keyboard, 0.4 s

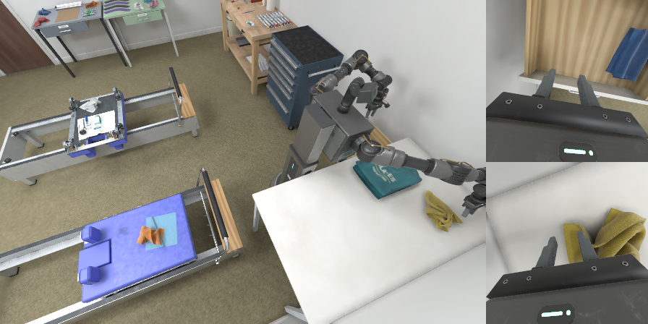R 1301 1191 394, 17 92 -34, -94 5 -33, 40. L 983 1170 1184, 7 99 -15, -93 1 -36, 43. Base. Camera 2081, -2 84 54, 100 2 0

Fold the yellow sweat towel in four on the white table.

R> d5 f14 s5 k2 q4 j2
